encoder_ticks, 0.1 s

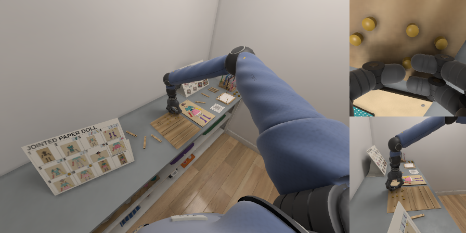R joints 96 23 -121 78 -65 1 101, 922 -201 7, 12 -12 -98, 70 71 0, 3, tips 0 -14 159, 15 13 161, -15 9 160. Torso joints 715. Base. Camera 139 -23 731, 70 -16 -69, -22 -97 0
3137,2311,670,2934,1313,2055,3193,3,0,-14,159,15,13,161,-15,9,160,715,0,0,2048

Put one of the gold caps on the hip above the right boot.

3136,2310,670,2933,1313,2055,3193,0,0,-12,157,15,11,159,-15,10,159,715,0,0,2048
